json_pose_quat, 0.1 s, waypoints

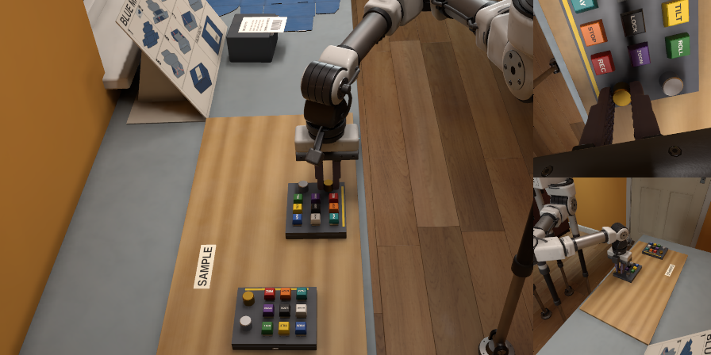R 575 -39 51, 0 0 -100, 100 -2 0, 18. Base. Camera 570 855 885, 10 -73 -67, -99 -5 -9
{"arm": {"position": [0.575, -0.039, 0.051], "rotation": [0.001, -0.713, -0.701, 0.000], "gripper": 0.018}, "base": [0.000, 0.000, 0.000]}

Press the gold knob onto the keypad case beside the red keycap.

{"arm": {"position": [0.575, -0.039, 0.042], "rotation": [0.001, -0.710, -0.704, -0.003], "gripper": 0.000}}
